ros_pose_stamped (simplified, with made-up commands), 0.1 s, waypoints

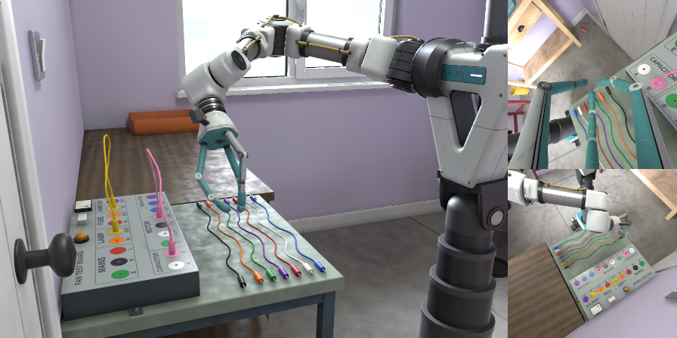R 542 -50 163, -3 69 -72, 35 -67 -66, 21, tips 0 -17 199, 15 9 200, -15 8 199. Base. Camera 767 720 474, -31 -91 -29, -95 32 -1
pose: {position: {x: 0.5421, y: -0.0498, z: 0.1630}, orientation: {x: -0.911, y: -0.171, z: -0.055, w: 0.370}}
gripper: {position: 0.0213}
thumb: {thumb_x: 0.0000, thumb_y: -0.0171, thumb_z: 0.1993}
index: {index_x: 0.0149, index_y: 0.0087, index_z: 0.1998}
middle: {middle_x: -0.0148, middle_y: 0.0081, middle_z: 0.1995}
base: {forward: 0.0000, left: 0.0000, turn_left: 0.000}

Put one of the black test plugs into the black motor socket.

pose: {position: {x: 0.5430, y: -0.0532, z: 0.1065}, orientation: {x: -0.912, y: -0.075, z: -0.024, w: 0.402}}
thumb: {thumb_x: 0.0000, thumb_y: -0.0171, thumb_z: 0.2001}
index: {index_x: 0.0147, index_y: 0.0087, index_z: 0.1998}
middle: {middle_x: -0.0143, middle_y: 0.0089, middle_z: 0.1994}
base: {forward: 0.0000, left: -0.0005, turn_left: 0.000}
